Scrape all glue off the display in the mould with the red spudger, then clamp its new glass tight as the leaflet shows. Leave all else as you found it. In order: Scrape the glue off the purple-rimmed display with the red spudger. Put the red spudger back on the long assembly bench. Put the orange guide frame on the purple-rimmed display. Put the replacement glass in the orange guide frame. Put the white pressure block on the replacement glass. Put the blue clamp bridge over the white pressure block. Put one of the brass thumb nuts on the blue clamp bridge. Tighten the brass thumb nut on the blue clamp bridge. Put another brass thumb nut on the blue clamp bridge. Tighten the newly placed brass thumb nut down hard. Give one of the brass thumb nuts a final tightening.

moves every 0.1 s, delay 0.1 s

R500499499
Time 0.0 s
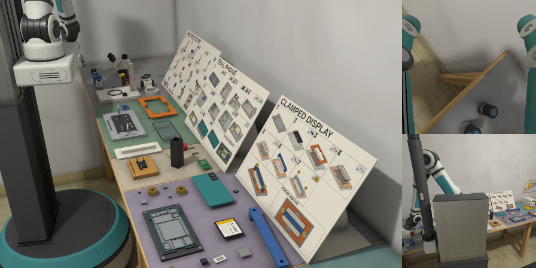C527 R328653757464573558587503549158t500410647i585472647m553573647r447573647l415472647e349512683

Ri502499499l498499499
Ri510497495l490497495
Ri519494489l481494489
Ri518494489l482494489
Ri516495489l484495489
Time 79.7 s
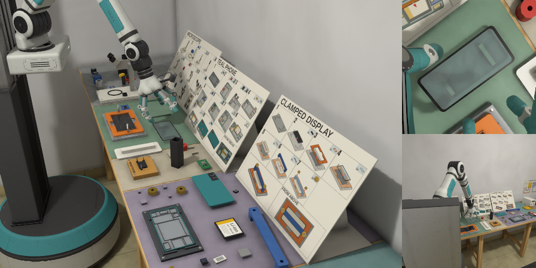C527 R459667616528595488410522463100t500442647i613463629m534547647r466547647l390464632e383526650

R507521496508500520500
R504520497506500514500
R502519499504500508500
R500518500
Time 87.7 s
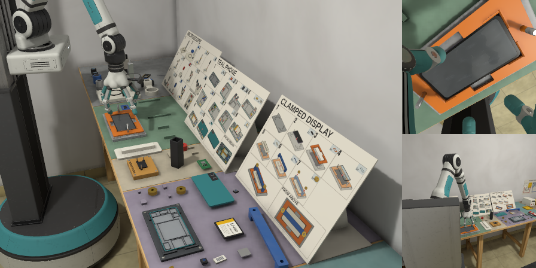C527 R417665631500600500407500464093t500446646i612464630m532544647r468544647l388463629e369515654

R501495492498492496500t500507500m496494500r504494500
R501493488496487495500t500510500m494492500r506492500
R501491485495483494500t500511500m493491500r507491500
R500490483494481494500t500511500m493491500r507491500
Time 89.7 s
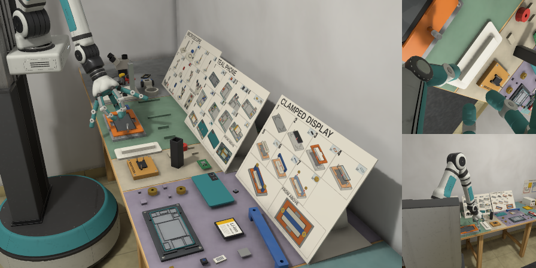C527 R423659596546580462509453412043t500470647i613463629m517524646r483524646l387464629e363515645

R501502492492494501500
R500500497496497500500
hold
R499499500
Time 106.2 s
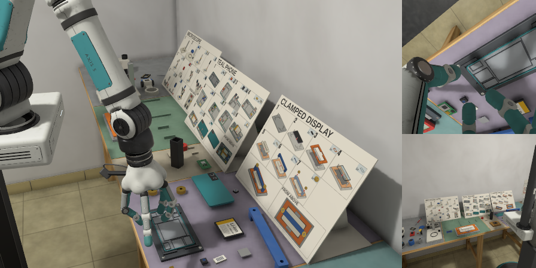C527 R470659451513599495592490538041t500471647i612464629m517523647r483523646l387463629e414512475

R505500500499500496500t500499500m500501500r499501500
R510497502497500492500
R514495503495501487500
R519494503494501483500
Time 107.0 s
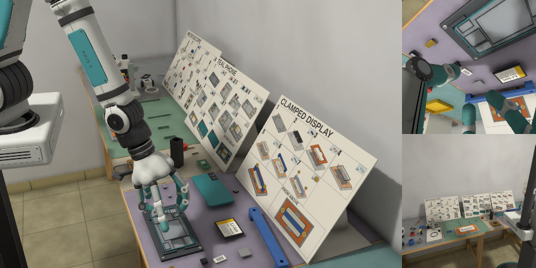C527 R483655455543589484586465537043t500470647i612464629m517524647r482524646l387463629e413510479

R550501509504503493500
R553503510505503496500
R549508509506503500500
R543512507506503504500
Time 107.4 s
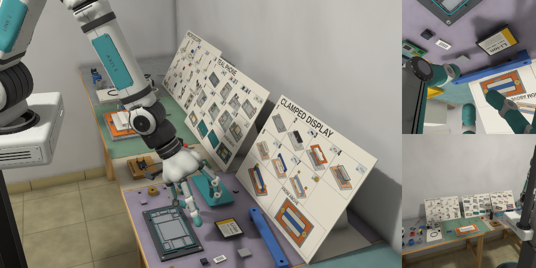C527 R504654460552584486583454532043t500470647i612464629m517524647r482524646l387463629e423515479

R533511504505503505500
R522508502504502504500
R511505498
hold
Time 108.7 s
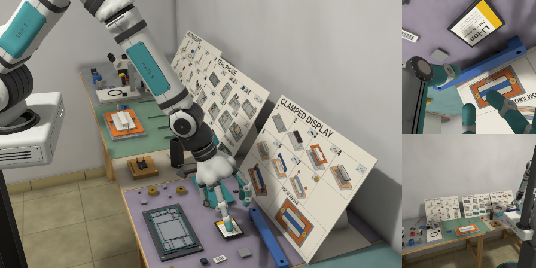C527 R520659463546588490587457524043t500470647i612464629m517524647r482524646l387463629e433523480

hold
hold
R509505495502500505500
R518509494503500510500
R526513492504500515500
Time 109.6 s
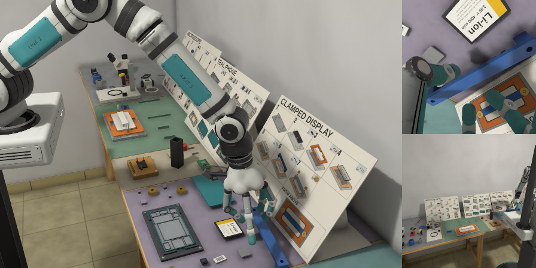C527 R533666460520598497596482523043t500470647i612464629m517524647r482524646l387463629e447538476

R521516496502500512500
R514517497502500507500
R508519498501500503500
R504519498500500501500
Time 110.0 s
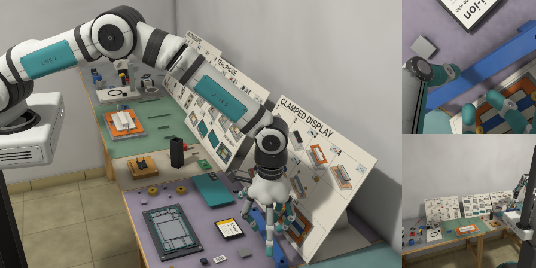C527 R541673459501600500597499522043t500470647i612464629m517524647r482524646l387463629e457557474

R502519499
R502514499
hold
hold
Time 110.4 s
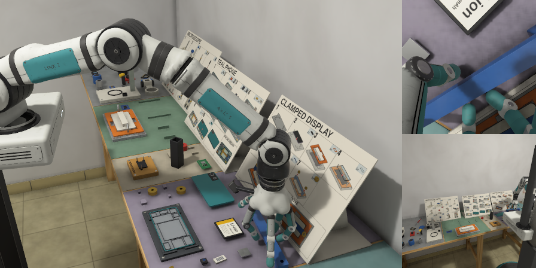C527 R542680459500600500598500522043t500470647i612464629m517524647r482524646l387463629e459562474

R501502500
hold
hold
R502502501
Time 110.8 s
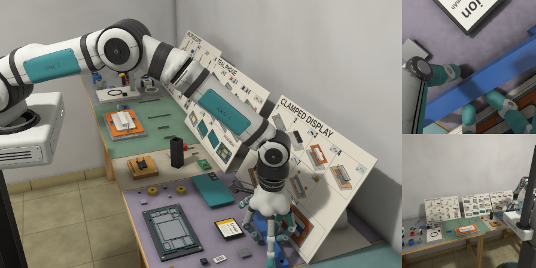C527 R542680459500600500598500522043t500470647i612464629m517524647r482524646l387463629e459562474

hold
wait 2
Rt500503500m498497500r501499500
Rt500505500m497495500r503497500
R502502500t500505500
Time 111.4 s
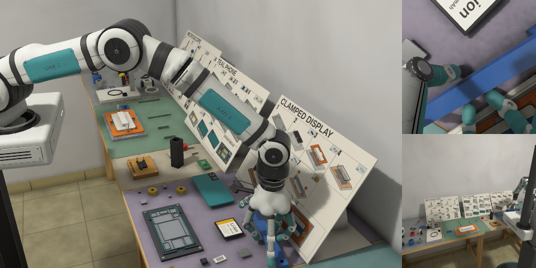C527 R542680459500600500598500522041t500472647i612464629m517523647r483524646l387463629e460562474

Rt500505500m497495500r503496500
Rt500505500m496495500r502496500
R501502499t500505500m496495500r502496500
Rt500500499m496495499r503496500
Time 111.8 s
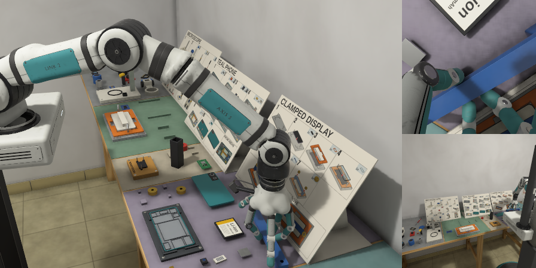C527 R542680460500600500598500522029t500477647i612464629m513517647r486520646l387463629e460563474

Rt500499499m499499499r503496500
Rr503496500
Rr503496500
Rt500506497i499500501m496494497r503496497l501500501
Rt500514493i497501503m492488493r506491493l504501503
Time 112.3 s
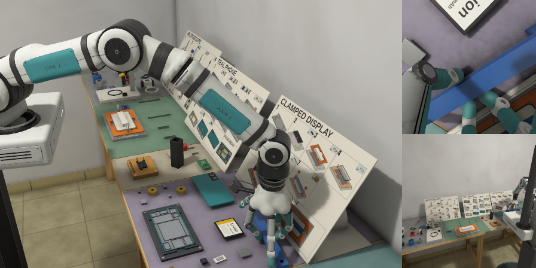C527 R542680460500600500597500522026t500476647i612464629m512517647r489516647l387463629e460562474

Rt500521488i495502504m489484489r510486489l507502506
Rt500521488i494502505m490484490l506502505
R502500499t500520489i494502505m491485491l506502505
R502497499i494502505r508486491l506502505
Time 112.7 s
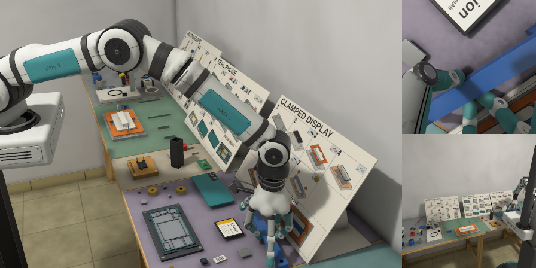C527 R542680460500600500598500522021t500478646i607465634m509515646r491515645l393465634e460563474

R501493499i494502504l506502505
R501492499i494502504m492484490r507486491l506502504
R502490499i493502504
R502485499i493502504
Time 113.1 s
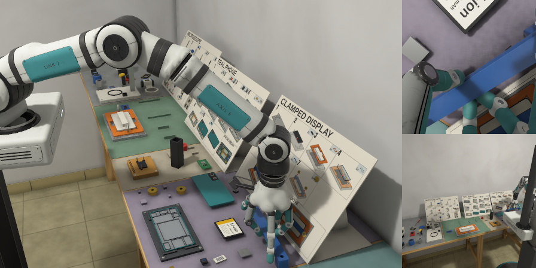C527 R542677460500600500598500522021t500478646i600468639m509515646r491515645l401467640e459561474

R501481499i494502504l504502502
R501482499i495502503l505502503
R501487499i495501503m493484490r506485492l506502503
R502493499
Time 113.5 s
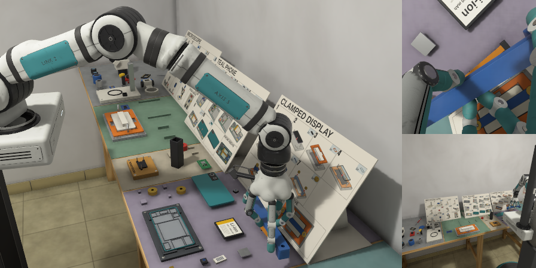C527 R542669459500600500598499522021t500478646i593470643m509515646r491515645l405469643e457556475

Ri497501502l504501502
hold
hold
R498495504499500496500
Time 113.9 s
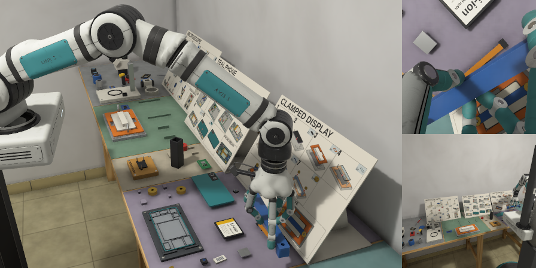C527 R542667459500600500598500522021t500478646i590471645m509514646r490514645l410470645e457555475

R494487510498501491500m494483491l501501500
R489478515498501485500
R485475519498501481500
R483471522498501479500
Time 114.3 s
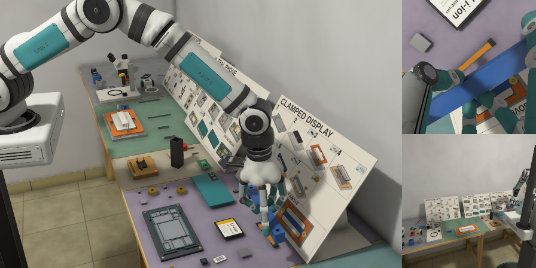C527 R538660465518598497596483521021t500478646i589471645m510514646r490514645l411471645e450542478

R482470524498501478500
R481472526499502479500
R479475526501501481500
R477480528502500485500
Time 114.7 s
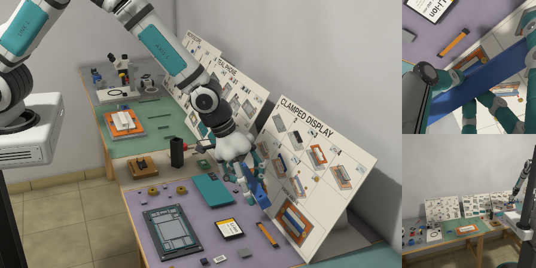C527 R530646476549587494586453520021t500478646i589471645m510514646r490514645l411471645e433521484

R475485532504500488500
R473490536505499491500t500521488m495483491r505485492
R471494539506498495500
R469497542507498498500
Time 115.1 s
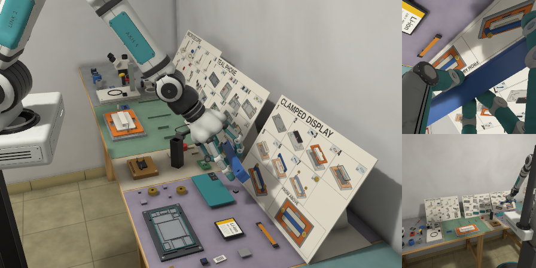C527 R518639493563577499576438517021t500478646i589471645m510514646r490514645l411471645e419512491

R468500545508498500500
R467501546508497502500
R467501546508496503500
R468501546507495503500
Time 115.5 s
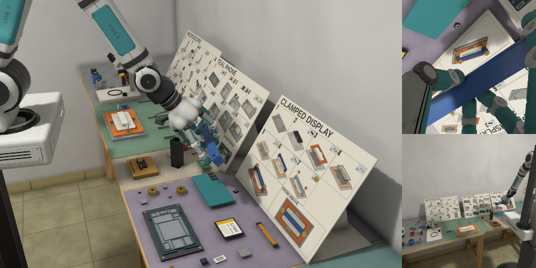C527 R503639514563577510576436513021t500478646i589471645m510514646r490514646l411471645e409508496

R468501547507495503500
R468501547507494503500
R468501546507494503500
R468501546507494504500
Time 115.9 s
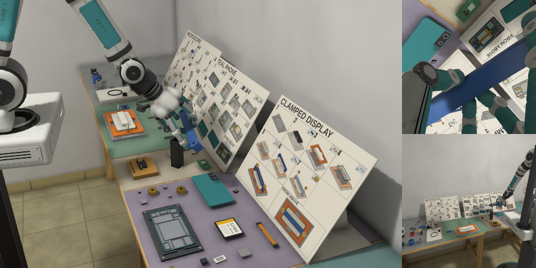C527 R487638536559577522577437512021t500478646i589471645m510514646r490514646l411471645e401505500

R468501547507493504500m495483490r504485491
R468500547506493504500
R468501547506493505500
R469501548506493506500
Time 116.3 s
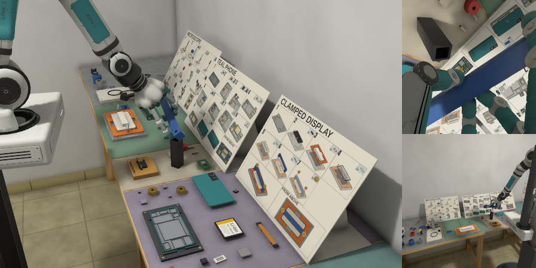C527 R471638558553578534579440514021t500478646i589471645m510513646r490514645l411471645e395504503

R470500548506493506500
R469500548505493506500
R468501547505493506500
R469501548505493506500m496483491r503485492
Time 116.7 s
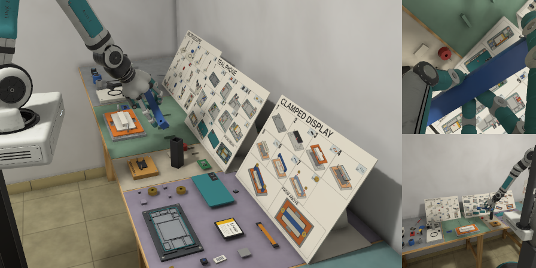C527 R456638580543579545582446517021t500478646i589471645m510513646r490514645l411471645e393504507

R470500548504494507500
R471503546501495508500
R473506543499495508500
R476510540496496510500
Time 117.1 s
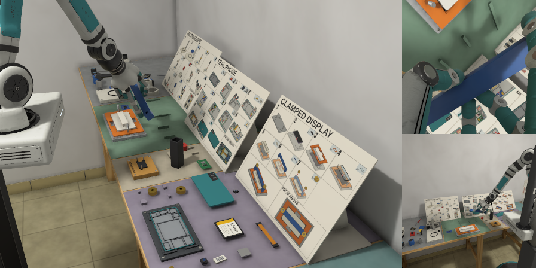C527 R441639601531581550586453522021t500477646i589471645m510513646r490513645l411471645e392506515

R477513538492497511500
R478517536488498512500
R482521532485498513500
R484524530482499512500
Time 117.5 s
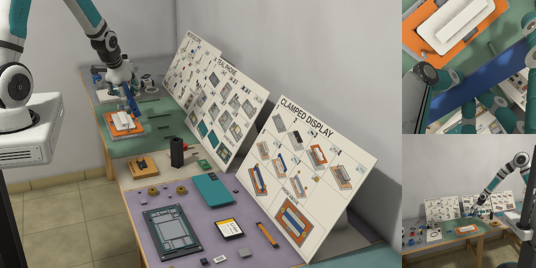C527 R429646618516591538591472531021t500477646i589471645m510513646r490513645l411471645e393511528

R484526528480499512500
R485525525480500510500
R487522521483500508500
R492520514489500505500
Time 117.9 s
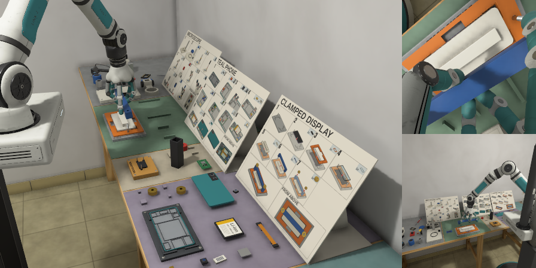C527 R421657629500600508593497536021t500477646i589471645m510513646r490513645l411471645e397525548

R497518506495500503500t500522487m497483491r502486493
R500511501
hold
hold
